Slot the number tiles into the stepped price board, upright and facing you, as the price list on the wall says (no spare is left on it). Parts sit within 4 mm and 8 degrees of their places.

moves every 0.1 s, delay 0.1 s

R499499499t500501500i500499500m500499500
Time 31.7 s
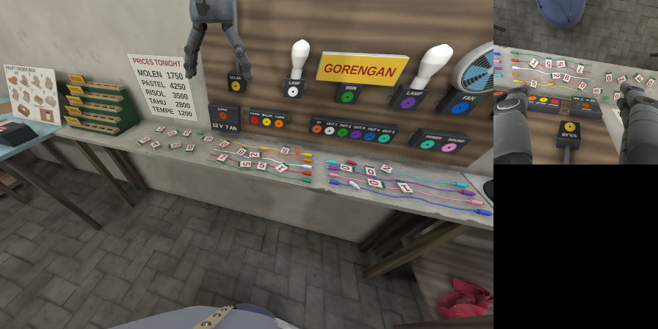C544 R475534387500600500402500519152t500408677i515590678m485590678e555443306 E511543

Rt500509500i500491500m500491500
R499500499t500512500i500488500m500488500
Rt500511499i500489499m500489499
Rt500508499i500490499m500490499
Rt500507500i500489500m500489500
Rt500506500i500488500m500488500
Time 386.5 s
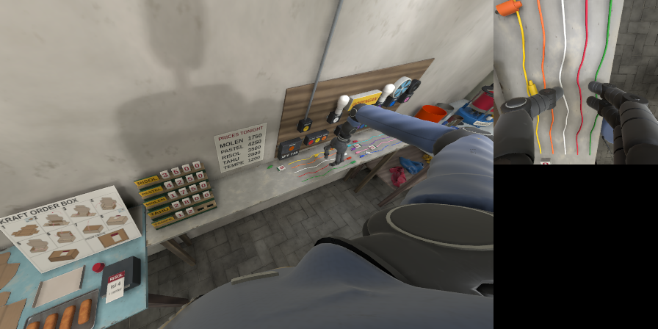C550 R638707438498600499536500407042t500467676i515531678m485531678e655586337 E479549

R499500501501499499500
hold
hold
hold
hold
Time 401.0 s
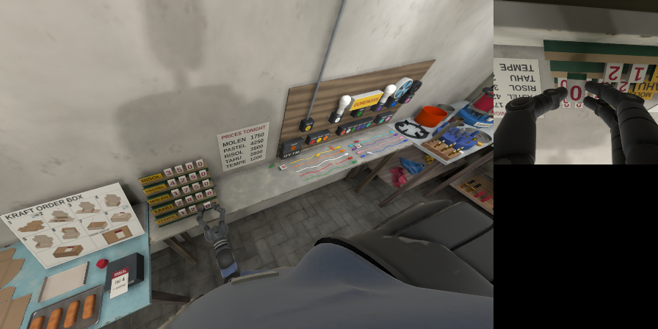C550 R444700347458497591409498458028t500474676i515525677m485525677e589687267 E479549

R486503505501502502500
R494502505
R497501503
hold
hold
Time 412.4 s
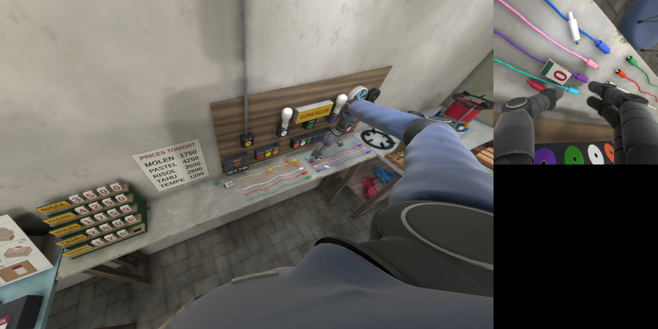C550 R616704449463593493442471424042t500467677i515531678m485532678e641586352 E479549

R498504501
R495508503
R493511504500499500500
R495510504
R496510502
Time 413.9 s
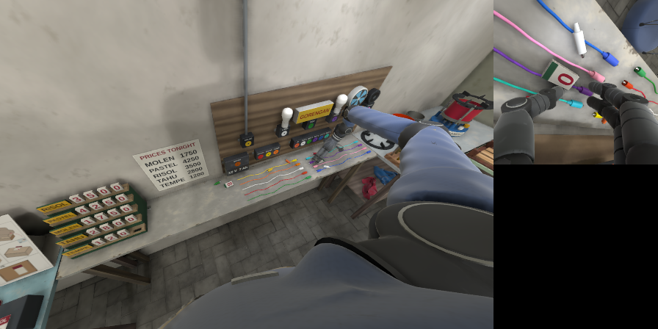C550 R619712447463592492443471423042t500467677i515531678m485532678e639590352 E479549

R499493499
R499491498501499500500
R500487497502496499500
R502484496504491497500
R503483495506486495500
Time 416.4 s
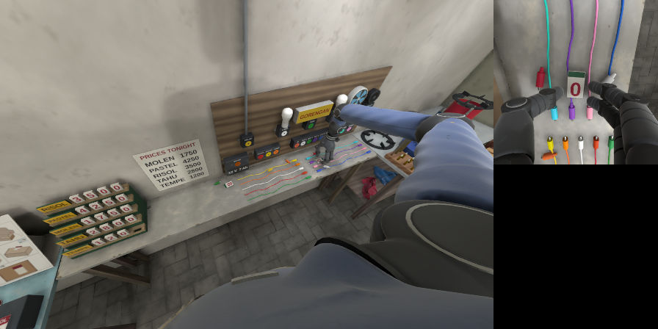C550 R625712447500600500530500405042t500467677i515531678m485532678e645581349 E479549

R499509499t500505499i500498500m500498500
R499506498t500502500m500498500
R499502498t500505499i500496499m500496499
Rt500504500i500496500m500496500
Rm500491500
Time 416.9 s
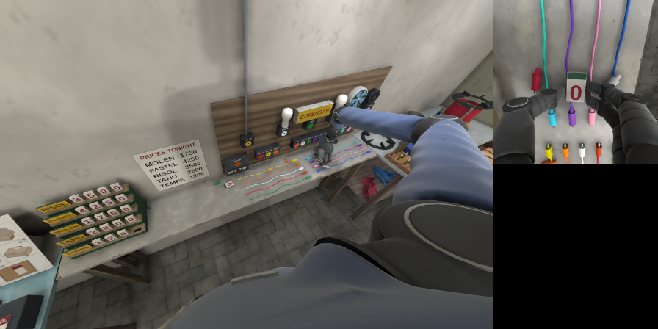C550 R625716447500600500530500405037t500470676i515529678m485530678e644583350 E479549

Rt500504501i500496501m500496501
Rt500499500m500500501
Ri500495500
Rt500506498i500496499m500495499
Rt500513496i500493497m500491497
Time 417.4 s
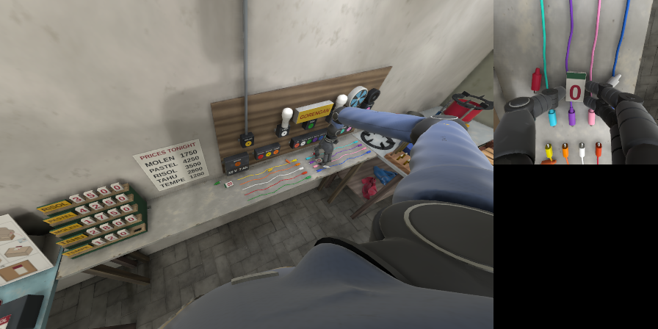C550 R625716447500600500530500405032t500471677i515525678m485525678e644583351 E479549

Rt500518494i500490496m500487496
Ri500489497
Rt500515495
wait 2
R499496499
R499491499
R500484498
R500480498
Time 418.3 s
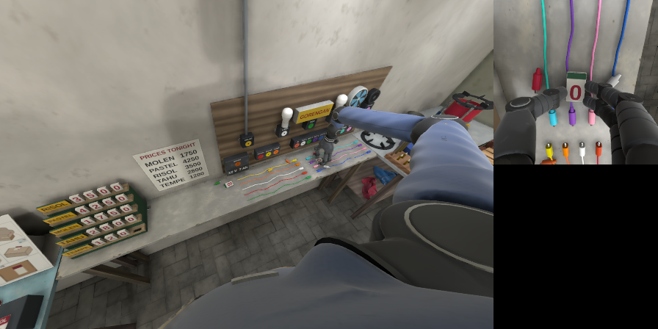C550 R625715447500600500530500405028t500474676i515525678m485524678e644583350 E479549

R500482498
R499486499
R499492499
hold
hold
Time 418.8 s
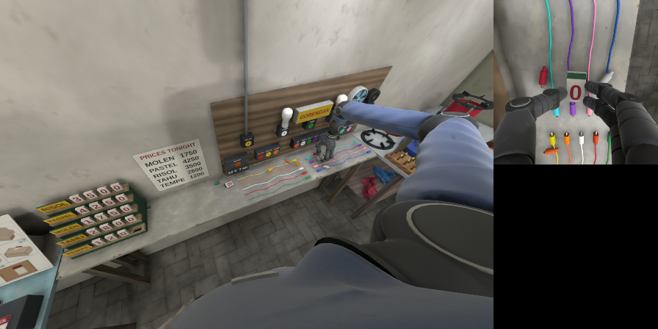C550 R625708447500600500530500405028t500474676i515525678m485524678e647579349 E479549

hold
hold
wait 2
R499497498
hold
hold
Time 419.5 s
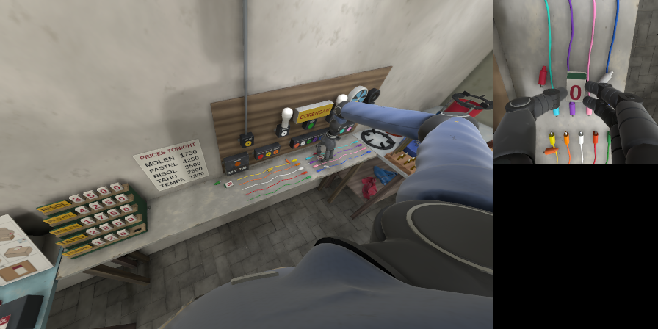C550 R625708446500600500530500405028t500474676i515525678m485524678e647579349 E479549

hold
B500502500
B500509500
B500520500
R498496498 B500530500
B499539500
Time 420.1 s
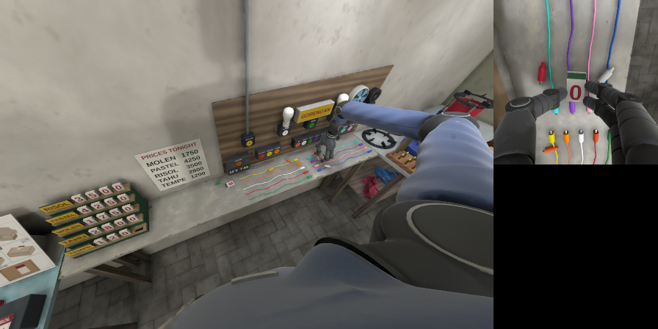C550 R624709446499600500530500405028t500474676i515525678m485524678e645579348 E479549

B499548500
B499556500
B500561501
B499565501
B499568500
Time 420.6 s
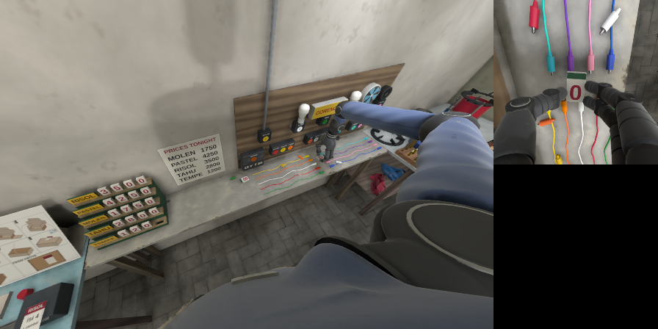C550 R624708446500600500530500405028t500474676i515525678m485524678e646579349 E479549

B499570500
B499569501
B499566501
B499561501
B500556500
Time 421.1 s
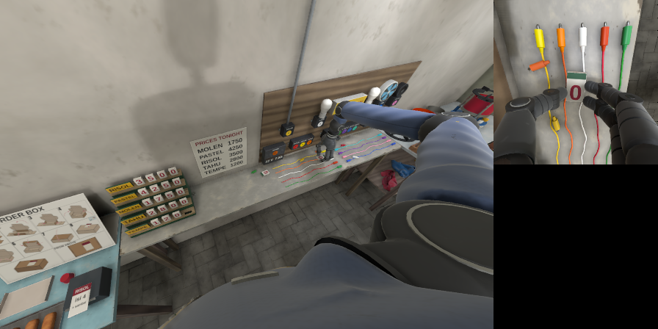C550 R625708447500600500530500405028t500474676i515525678m485524678e647579349 E479549

B500549500
B499541500
B499531501
B500521500
Ri500489496 B500511500
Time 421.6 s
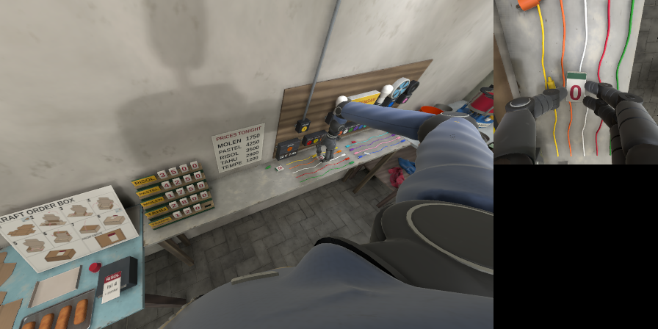C550 R626708447500600500530500405028t500474676i515525678m485524678e648580349 E479549

hold
hold
hold
hold
hold
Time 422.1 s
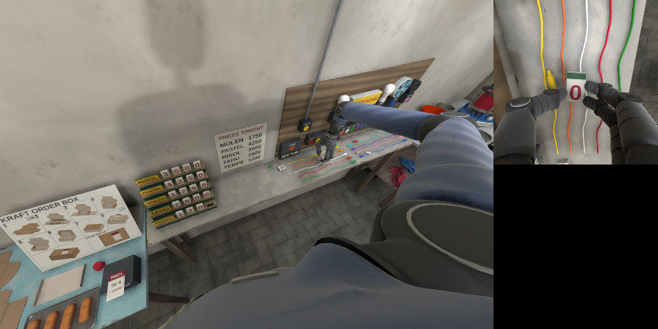C550 R625709446500600500530500405028t500474676i515524678m485524678e646579348 E479549

hold
hold
hold
R494497496500501502500
R486496491500501505500
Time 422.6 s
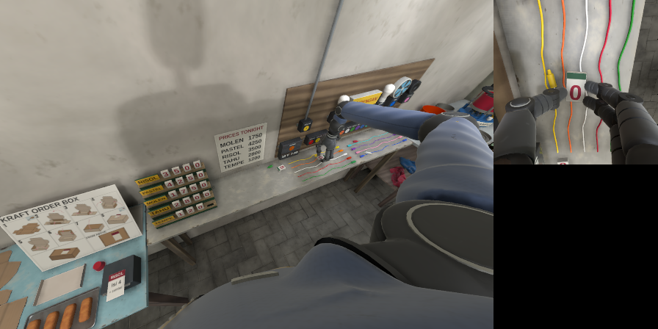C550 R625708447500600500530500405028t500474676i515524678m485524678e647579349 E479549

R475494484500503509500
R464493479501504513500
R454492474501505516500
R448492470501506518500
R445492470501506520500
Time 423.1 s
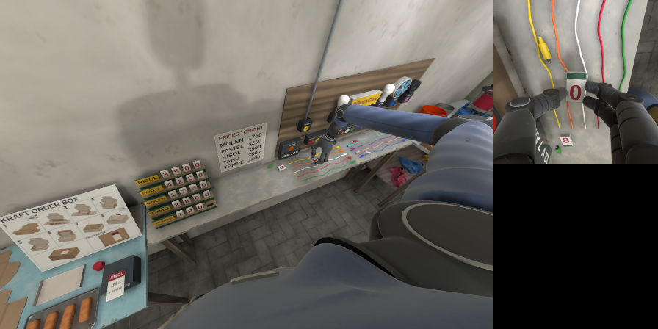C550 R610706438482598501524506403028t500474676i515524677m485524678e654578341 E479549

R444492470501506520500
R443492471501506520500
R442492471502507519500
R442492472503507519500e512496483
R442493472503507519500
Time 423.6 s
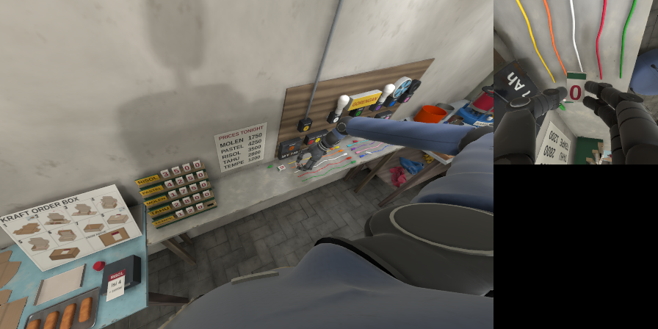C550 R579703423452588507509513401028t500474676i515524677m485524678e663576329 E479549

R442495471503507518500
R442498470503507517500
R443500469504508517500
R443502468505509517500
R444504466505510517500
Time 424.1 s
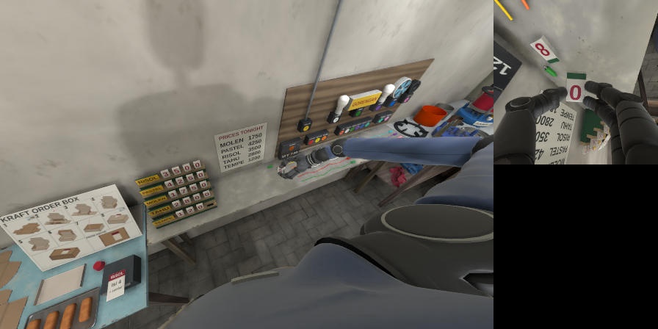C550 R548701409430569519492519402028t500474676i515524677m485524678e667578323 E479549

R445504464505511517500
R445504462506512517500e491535498
R445504462506513517500e487543499
R445503461506513517500
R446501461505514516500
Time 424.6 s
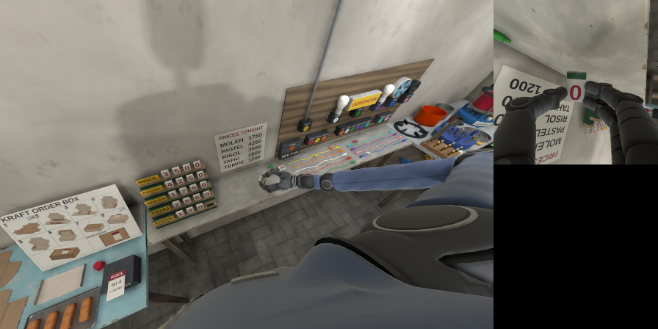C550 R519703391419544539467521408028t500474676i515524677m485524678e663594322 E479549

R446500460505515515500
R447500460505516515500e466573487
R450499462505515513500e460573485
R453499465504515512500e458571479
R456499467503514511500e456570473
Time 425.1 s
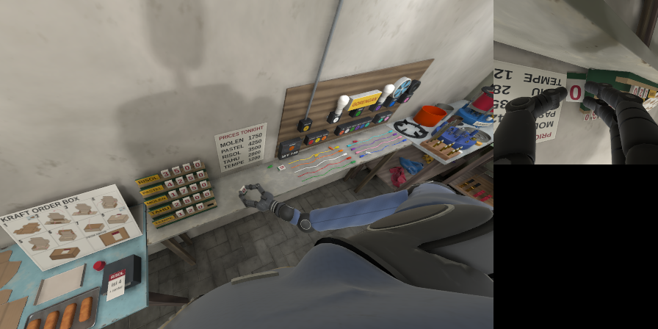C550 R492703372424520562440516421028t500474676i515524677m485524678e648628317 E479549

R459498470503514510500e454566469
R461497472502514509500e451561467
R461497474502514508500
R461497477502514508500
R461497479502514508500
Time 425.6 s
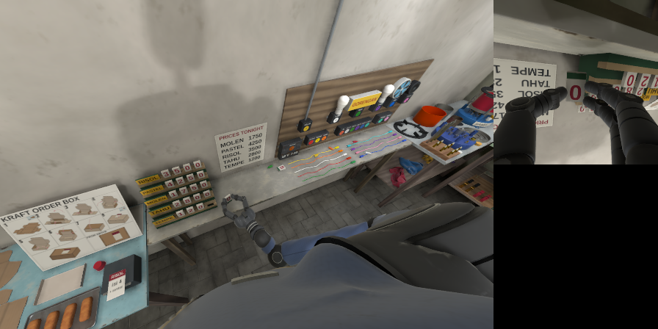C550 R471702358439505579421506439028t500474676i515524677m485524678e624662301 E479549

R461498482501513507500e438544465
R460498487501513507500e434539468
R465499494501511506500e443529472
R475500500501507503500e462518478
R487502504500503501500e483508485
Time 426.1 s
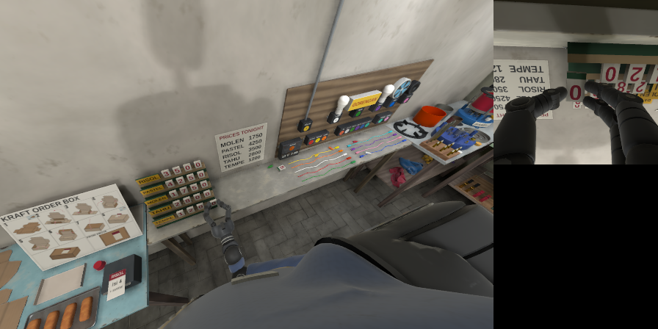C550 R452701351458496591409496458028t500474676i515524677m485524678e592684283 E479549

R495502504e495504488
R498500503e500502492
hold
Rt500514496i500489496
hold
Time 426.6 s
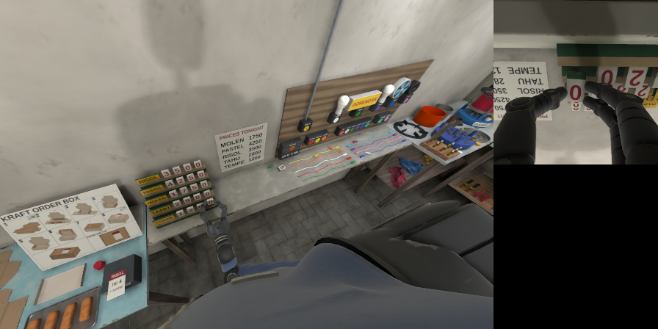C550 R449702353461496592408495461028t500474676i515524677m485524678e587686278 E479549

hold
hold
hold
hold
R500500499
hold
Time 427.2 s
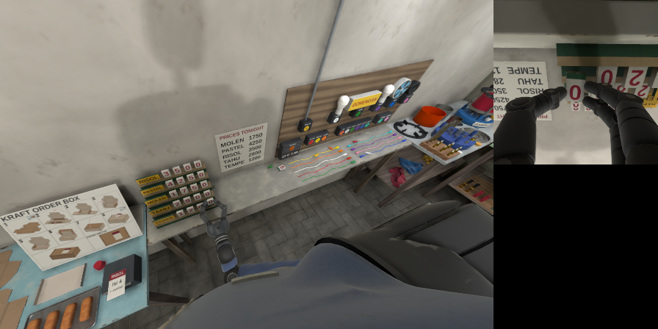C550 R449702353461496592408495460028t500473676i515524677m485524678e587686278 E479549

hold
R499499499
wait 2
R499499500501501500500e498501494
R498500500e496502488
R497501499501501499500e496503486
R497502500e496503487
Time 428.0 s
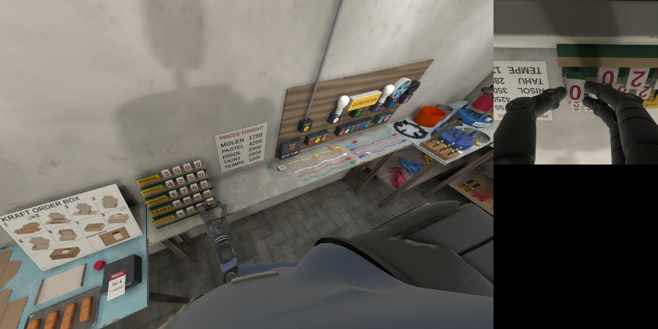C550 R448702354461495592408495461028t500473677i515524677m485524678e586687275 E479549

R498502501500501500500
R499502501
R499503500
R499503500
R499502499
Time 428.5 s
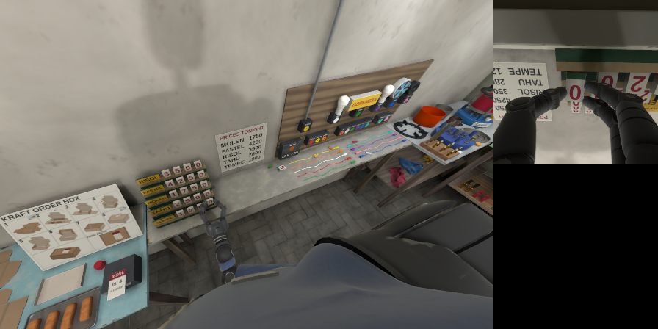C550 R448704355463495593407496462028t500473677i515524677m485524678e585688271 E479549

R499501498
R499501498
R500502499
R500503499
R499504499
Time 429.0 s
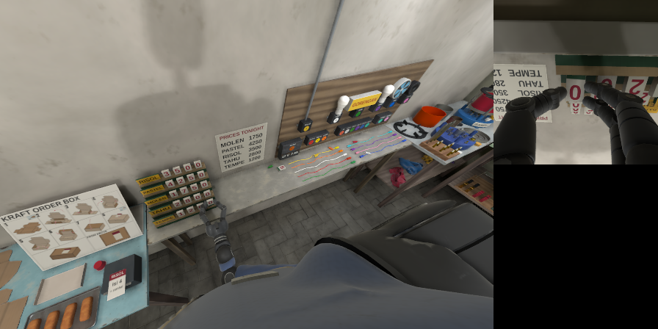C550 R448705355462495593407496462028t500473677i515524677m485524678e584688271 E479549

R499504499
R499503499t500511496i500493498m500491497
R499502499t500504499i500498499m500497499
Rt500499500i500501500m500501500
Rt500498500i500502500m500502500
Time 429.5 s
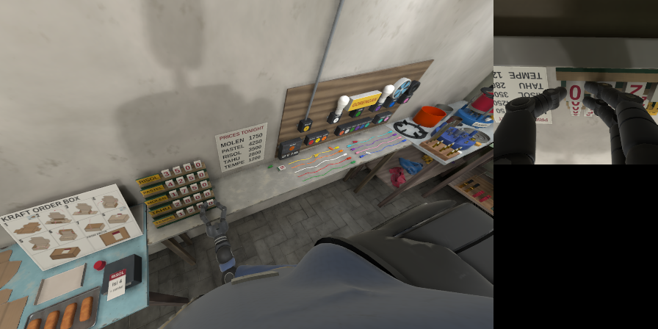C550 R447708355462495593407496462029t500473677i515524677m485524678e584689271 E479549

Rt500498500i500503500m500502500
hold
Rm500501500
hold
Ri500503501
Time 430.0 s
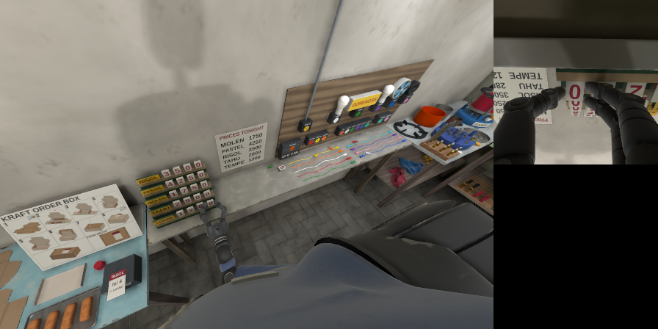C550 R447708355462495593408496462033t500470677i515525677m485526678e584688271 E479549

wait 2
R501499495i500504501
R504499490
R507498483i500501500
R510497477t500496500i500503500m500505500e511499481
R512496471t500488500i500512500m500514500e514498476
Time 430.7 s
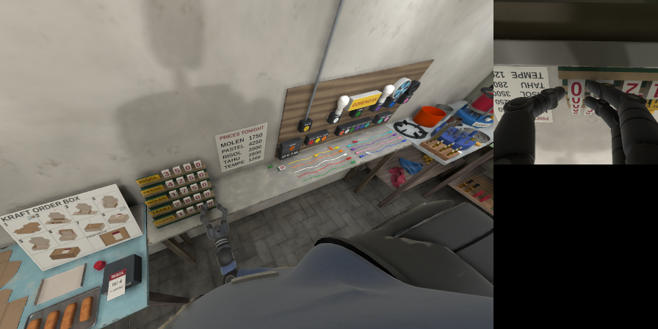C550 R449708351462495593408496462035t500470677i515529677m485527678e586688268 E479549

R514496467t500484500i500516501m500518500e516497467
R515494465e517496460
R516493464i500508500e518495465
R516491465
R515490467
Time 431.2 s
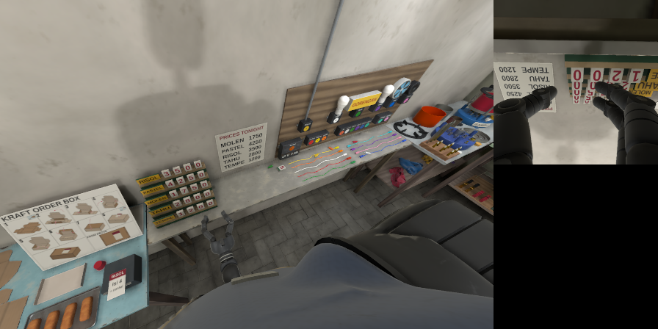C550 R457705334462496592408496462067t500454677i515544678m485544678e594687252 E479549

R514490471e515492473
R511491475e513492467
R507493480e509494474
R504495487
R502497494
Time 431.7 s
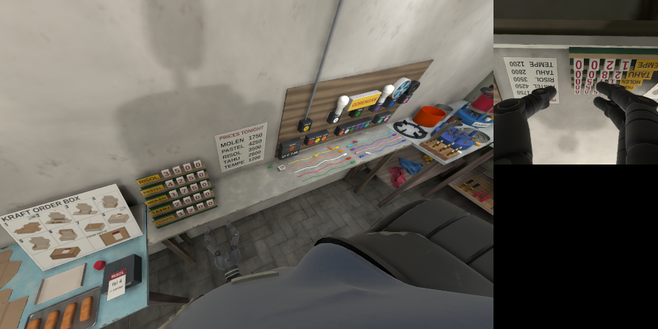C549 R464701320462496593408496462069t500454677i515546678m485545678e601683238 E479549

hold
hold
hold
hold
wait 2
R498500500
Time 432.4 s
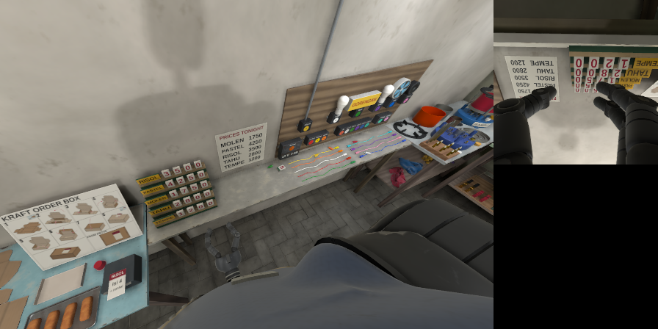C549 R464700319462495593408496462069t500454677i515546678m485545678e602682237 E479549

hold
hold
hold
hold
hold
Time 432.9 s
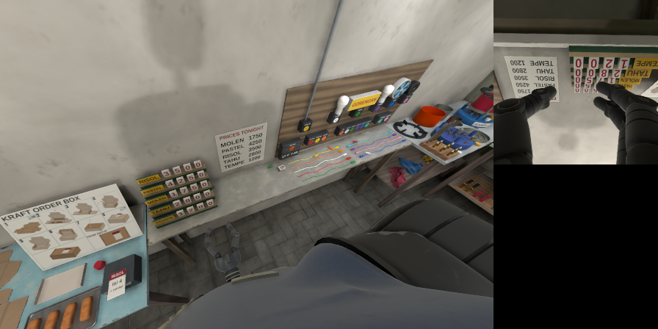C549 R464700319462495593408496462069t500454677i515546678m485545678e601683237 E479549

hold
hold
hold
hold
hold
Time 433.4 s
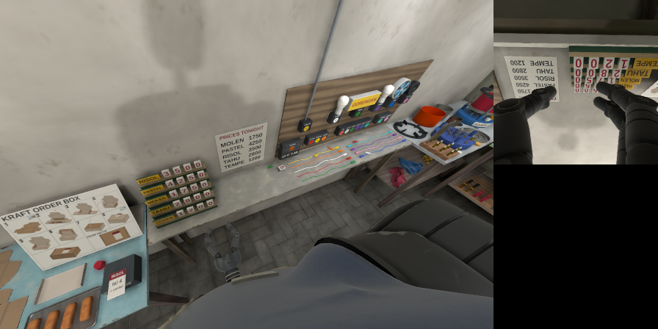C549 R464700319462495593408496462069t500454677i515546678m485545678e601683237 E479549

done
